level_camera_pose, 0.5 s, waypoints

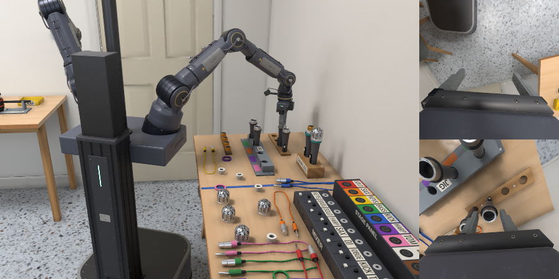R 349 611 1662, -1 100 0, 39 1 92, 49. L -680 446 1892, 0 100 0, -96 0 27, 110. Base. Camera 734, 0 38 92, 100 0 0
R587653665499600500539501592049 L330612723500600500404500527110 B500500500

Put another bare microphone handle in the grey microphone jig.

R587653666500600500539500592019 L330612723500600500404500526110
